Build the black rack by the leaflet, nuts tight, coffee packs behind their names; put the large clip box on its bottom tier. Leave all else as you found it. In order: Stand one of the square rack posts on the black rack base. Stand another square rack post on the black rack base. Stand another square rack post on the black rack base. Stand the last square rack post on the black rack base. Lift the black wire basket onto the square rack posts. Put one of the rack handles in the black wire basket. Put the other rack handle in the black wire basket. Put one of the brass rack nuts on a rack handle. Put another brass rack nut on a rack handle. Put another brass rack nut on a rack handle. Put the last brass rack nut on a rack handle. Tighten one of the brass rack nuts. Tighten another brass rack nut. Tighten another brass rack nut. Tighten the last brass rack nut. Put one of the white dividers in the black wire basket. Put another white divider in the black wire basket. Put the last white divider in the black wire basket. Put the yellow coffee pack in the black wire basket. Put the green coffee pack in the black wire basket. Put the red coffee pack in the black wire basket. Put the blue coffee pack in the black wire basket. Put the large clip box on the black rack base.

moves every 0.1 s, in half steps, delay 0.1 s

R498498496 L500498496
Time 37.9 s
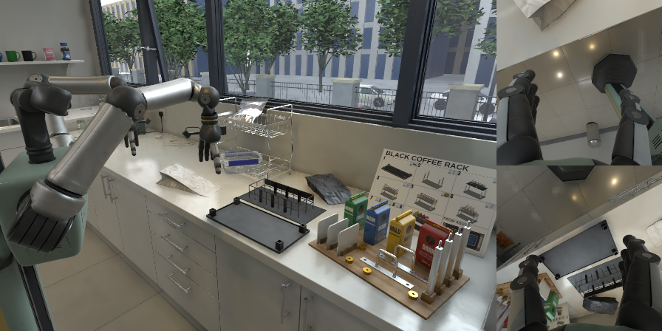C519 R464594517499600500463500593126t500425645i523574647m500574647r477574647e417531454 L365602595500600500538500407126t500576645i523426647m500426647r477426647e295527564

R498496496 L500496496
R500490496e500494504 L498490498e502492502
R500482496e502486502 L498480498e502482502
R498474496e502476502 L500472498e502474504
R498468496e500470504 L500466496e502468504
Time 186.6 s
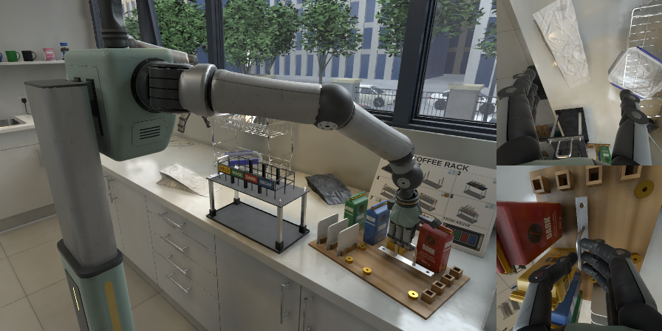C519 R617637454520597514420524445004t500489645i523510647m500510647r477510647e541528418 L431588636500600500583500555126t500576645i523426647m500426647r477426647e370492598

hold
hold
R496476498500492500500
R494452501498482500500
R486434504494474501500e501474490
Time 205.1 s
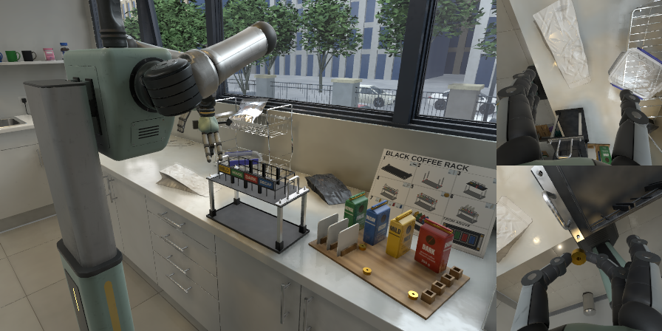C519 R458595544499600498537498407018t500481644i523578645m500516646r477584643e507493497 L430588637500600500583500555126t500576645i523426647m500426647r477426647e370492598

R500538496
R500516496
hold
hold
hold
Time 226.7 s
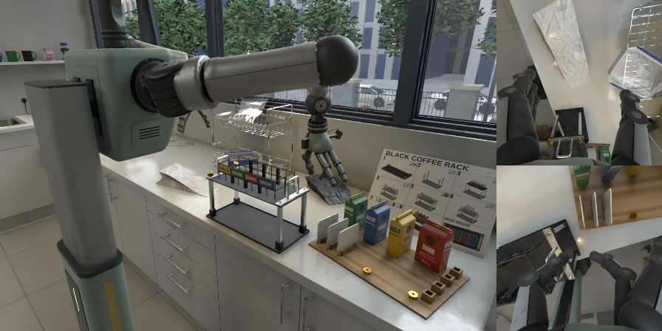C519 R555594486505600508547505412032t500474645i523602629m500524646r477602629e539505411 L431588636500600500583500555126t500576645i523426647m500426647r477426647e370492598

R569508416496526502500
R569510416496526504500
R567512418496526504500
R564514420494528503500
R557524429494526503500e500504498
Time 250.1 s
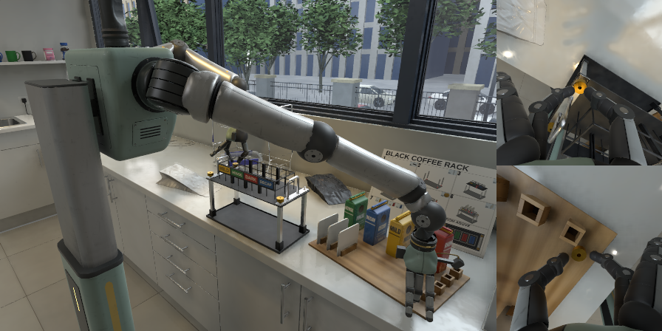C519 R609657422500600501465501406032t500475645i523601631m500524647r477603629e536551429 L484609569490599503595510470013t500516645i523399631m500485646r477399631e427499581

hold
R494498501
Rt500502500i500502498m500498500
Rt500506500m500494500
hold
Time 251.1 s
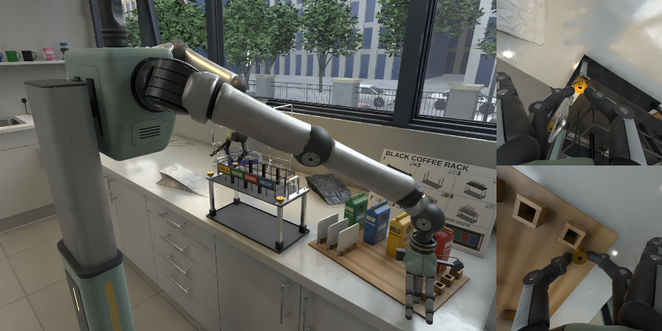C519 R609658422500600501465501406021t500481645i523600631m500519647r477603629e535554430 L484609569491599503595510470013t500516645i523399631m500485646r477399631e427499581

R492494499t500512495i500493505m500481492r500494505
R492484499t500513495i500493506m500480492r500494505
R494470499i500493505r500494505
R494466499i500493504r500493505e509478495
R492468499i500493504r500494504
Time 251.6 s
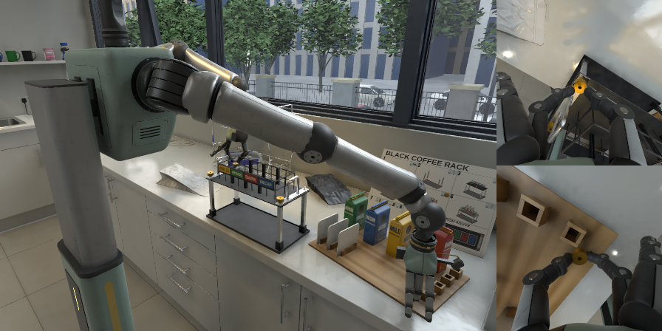C519 R609656422501600501465501406018t500482644i523592638m500517646r477595636e536550428 L484609569490599503595510470013t500516645i523399631m500485646r477399631e427499581

R492478499
Ri500493503r500496502
Ri500494503r500496503
Ri500494503r500495503
hold
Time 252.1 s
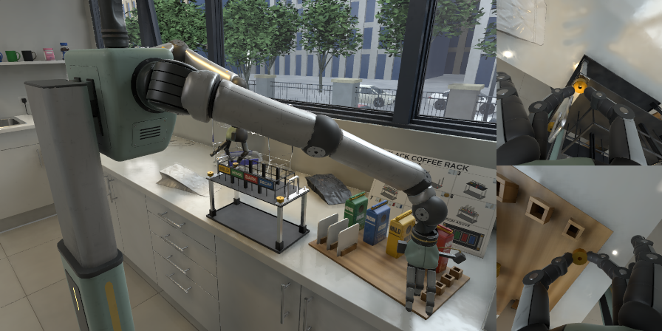C519 R609652422501600501466501406018t500482644i523582643m500518646r477587641e538547427 L484609569491599503595510470013t500516645i523399631m500485646r477399631e427499581

Ri500497501r500500499
Rr500500499
R490496499r500499500
Rr500495502
R492494501r500494503
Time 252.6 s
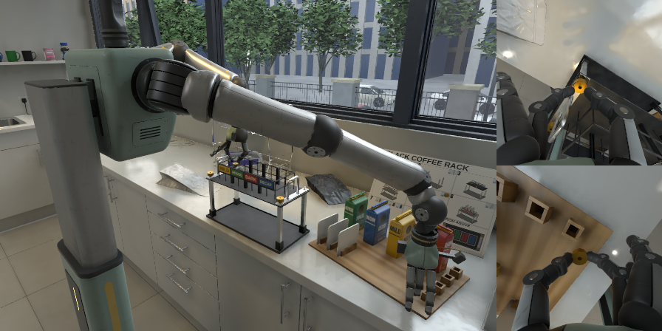C519 R609652422501600501466501406018t500482644i523578645m500518646r477584642e538546426 L484609569491599503595510470013t500516645i523399631m500485646r477399631e427499581

hold
hold
R481488514500496500500
R468478534500490500500
R455464551500486500500
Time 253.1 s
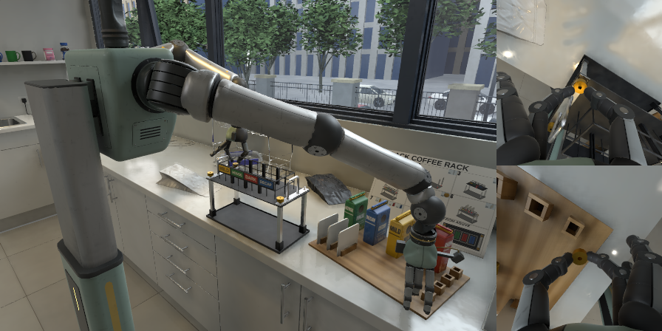C519 R609652422500600501466501406018t500482644i523577645m500518646r477578645e538544423 L484609569490599503595510470013t500516645i523399631m500485646r477399631e427499581

R447456566500482500500
R444452575500478500500
R442454579500478502500e500476482
R442454579500478502500
R444454577500478500500
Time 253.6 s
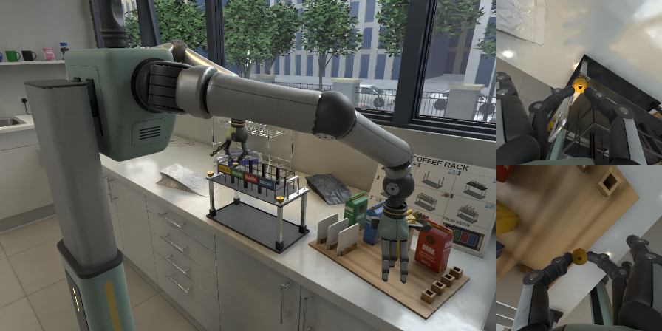C519 R597642439501600501482501402018t500482644i523578645m500518646r477578645e538531408 L484609569491599503595510470013t500516645i523399631m500485646r477399631e427499581

R444456575498478500500
R442454575500478502500
R444454575500480502500
R446454574500480500500
R444454577500478500500
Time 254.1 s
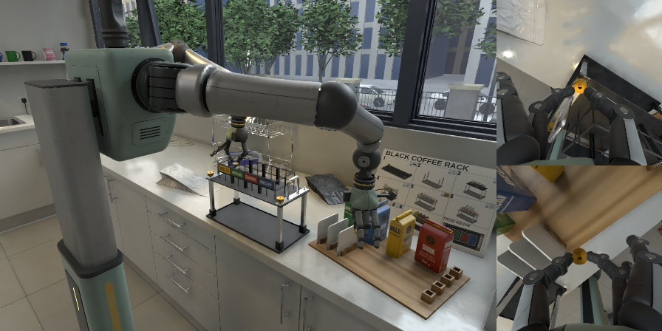C519 R580629461501600500504500400018t500482644i523578645m500517646r477578645e539526408 L484609569490599503595510470013t500516645i523399631m500485646r477399631e427499581

R444456575498478500500
R446456574498478500500
R444454579500478500500e512478553
R444452577500480500500e511456559
R444452575500480500500e508444568 Le504500498
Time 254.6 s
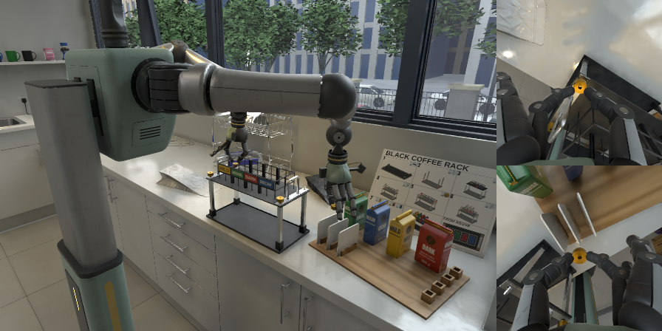C519 R566617482502600500525499403018t500482644i523578645m500517646r477578645e541522418 L484609569490599503595510470013t500516645i523399631m500485646r477399631e427500581

R442454577500478500500e504440572
R444456575498478500500e498446577
R448454572500480500500e494452573
R451460566500482500500e493470563
R465482544500486502500e495490547
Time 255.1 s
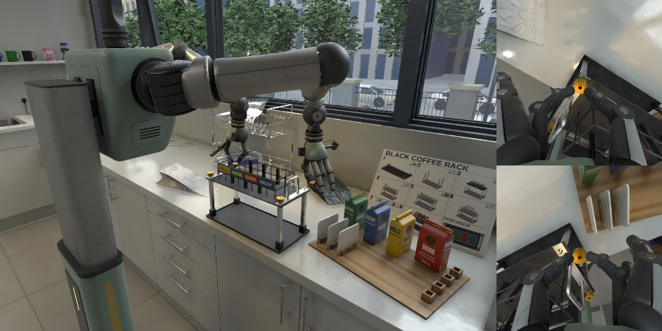C519 R551605503502600499543498410018t500482644i523578645m500517646r477578645e542507435 L484609569490599503595510470013t500516645i523399631m500485646r477399631e427499581

R480506520e497502530
R492510505500498500500
hold
hold
hold
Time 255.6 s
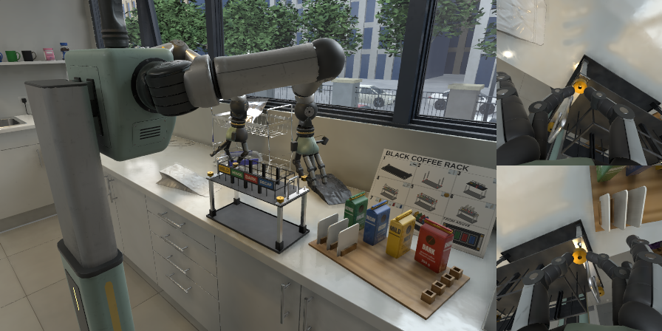C519 R547604509502600499549498413018t500482644i523578645m500517646r477578645e541505441 L484609569490599503595510470013t500516645i523399631m500485646r477399631e427499581

R496498500
hold
R498498500
R500500500
R500500500
hold
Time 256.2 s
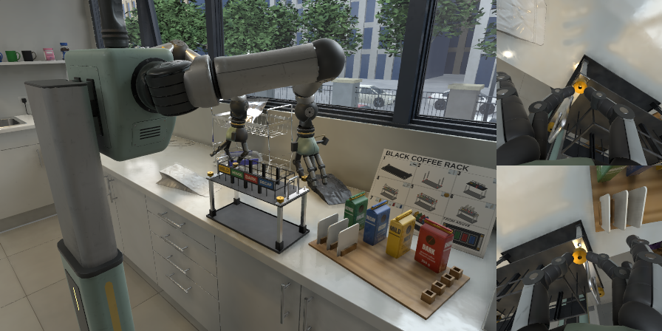C519 R547605509502600499549499413018t500482644i523578645m500517646r477578645e541505441 L484609569491599503595510470013t500516645i523399631m500485646r477399631e427499581

hold
R498506500
R498514498
R496516498
R496514498
R496508498
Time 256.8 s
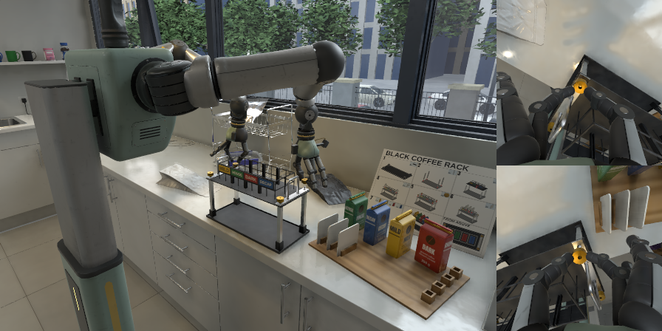C519 R547607509502600499549499413018t500482644i523578645m500517646r477578645e541507442 L484609569491599503595510470013t500516645i523399631m500485646r477399631e427499581

hold
R498502500
R498506500
R496508498
R496506498
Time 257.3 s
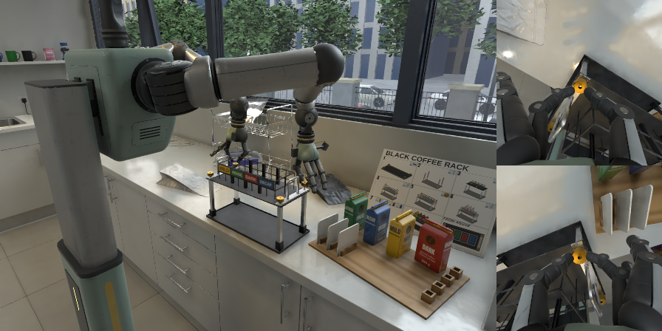C519 R547610509502600499549499413018t500482644i523578645m500517646r477578645e541508442 L484609569491599503595510470013t500516645i523399631m500485646r477399631e427499581

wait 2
R496498500
hold
Lt500502500m500497500
R496502500498500496500 L496498500500492498500t500506500m500494500
R496506500495500494500t500509497m500485494 L496496500500484496500t500509500m500491500
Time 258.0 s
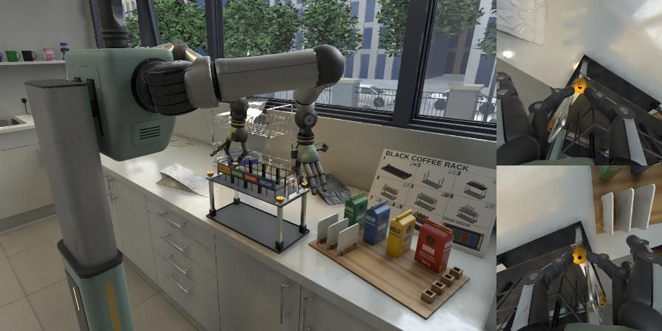C519 R547611509502600499549499413018t500482644i523578645m500518646r477578645e541509442 L484609569491599503595510470014t500517645i523399631m500485646r477399631e427499581

Rt500503499m500495498 L494494501499476494500
R496496500t500499500m500501500 L494494501499470492500
R496480500 L494494499501468492500
R496460500500498500500m500499500 L494494499501466492500
R498446500502492502500m500499500 L494494499499466494500
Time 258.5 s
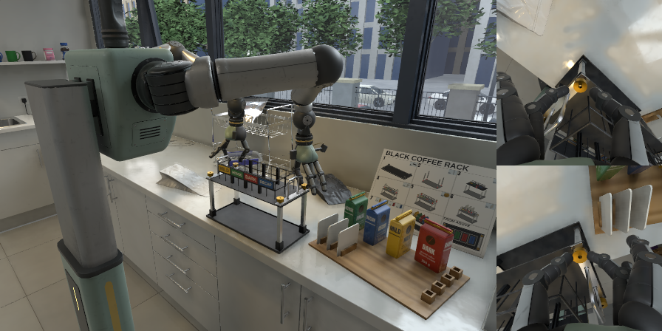C519 R547611509504600497549496413021t500481645i523578645m500520647r477578645e541508444 L484608569496600502600505493031t500525645i523399631m500476646r477399631e422500584

R498448498502484504500t500496500i500511495m500503500r500511494 L494494501499470494500
R498474498500476504500t500493500i500514492m500505500r500516491 L496496500499478494500
R498504496500474504500i500517490r500517490 L498498500500484496500
R500522498502480504500i500515490r500515490 L498500500500492498500
R500526498502486504500i500512492r500510492
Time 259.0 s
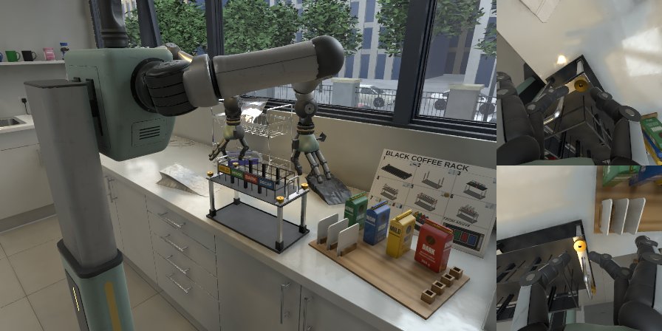C519 R547602509501600499563498422028t500477645i523590638m500522646r477591638e541504441 L483607569500600501598499518032t500526645i523399631m500476646r477399631e418502588

R498518498i500507494m500501500r500507494 L498498498
R498504498500498500500i500503497
Ri500502498r500504496
Ri500502498
hold
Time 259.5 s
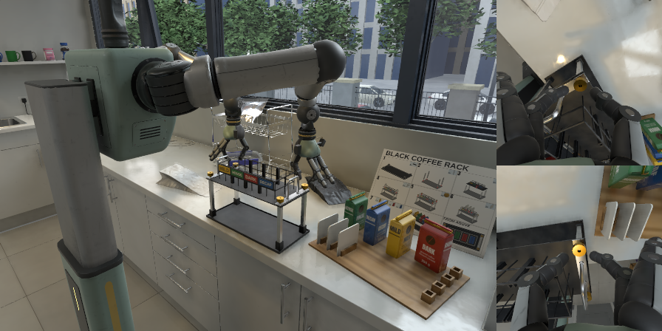C519 R547606509500600500568500427032t500475645i523599632m500524646r477599632e541506441 L483607569501600501598499519032t500526645i523399631m500476646r477399631e418502588

hold
hold
Ri500503498 L496500500
hold
Ri500504496
Ri500503497
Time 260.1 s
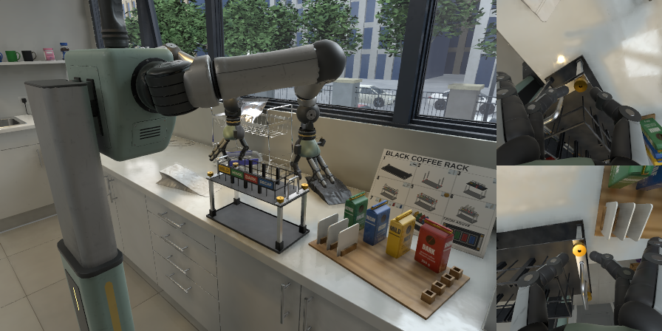C519 R547606509500600500568500427032t500475645i523600632m500524646r477599632e541506441 L483607569501600501598499519032t500526645i523399631m500476646r477399631e418502588

hold
R496506498r500502498 L498504500
R496518498 L500518498
R498526498 L500526498
R498526498r500502498 L498528500
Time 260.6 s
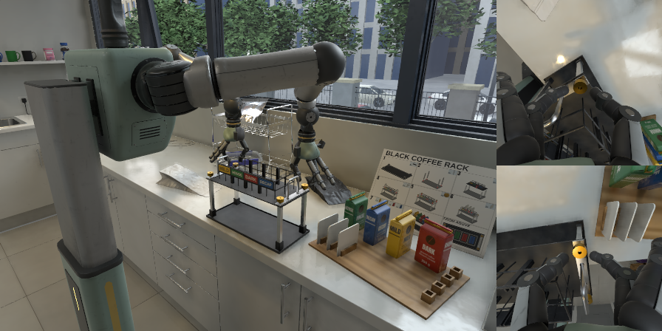C519 R547609509500600500568500426032t500475645i523602629m500524646r477598633e541507441 L483610569501600501598499519032t500526645i523399631m500476646r477399631e418504588

R496518498 L498518500
R496508498
Rr500503498
hold
Rr500504497
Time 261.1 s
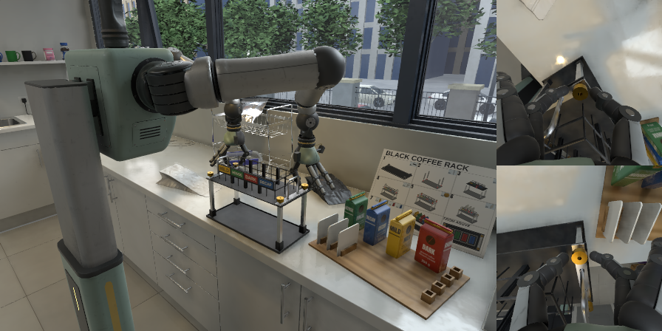C519 R547613509500600500568500427032t500475645i523602629m500524646r477597634e541509442 L483614569501600501598499519032t500526645i523399631m500476646r477399631e419506588

Rr500505496
Rt500501500m500499500 L498500500t500499500i500498498m500501500r500498498
Rt500504500m500495500 Lt500496500m500505500
hold
Rt500504500m500495500 Lt500496500
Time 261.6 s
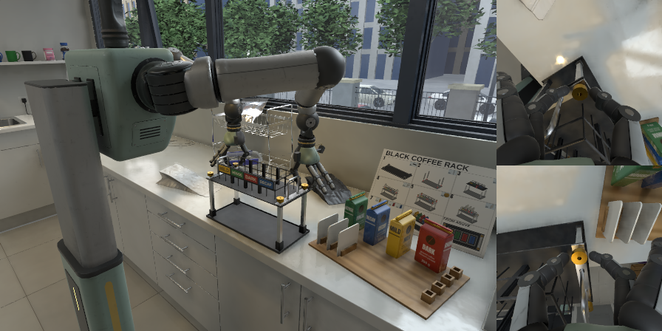C519 R547613509500600500568500426028t500476645i523602629m500522646r477602630e541509442 L484614569501600501598499519028t500524645i523399631m500478646r477399631e419506588

Rt500501500m500499500 Lt500499500i500498498m500501500r500498498
Rt500504499i500499501m500494498r500498501 Lt500496499i500499499m500506498r500499499
Rt500508497i500495504m500487495r500496504 Lt500492497i500502501m500513495r500502501
Rt500513496i500494505m500481492r500494505 Lt500488496i500505504m500519493r500505504
R496498500500508500500i500494505m500482493r500494505 L498498498500508500500i500506505m500517493r500506505
R496496500500550500500i500494505r500494505 L498498498500548500500t500488496i500505504r500505504
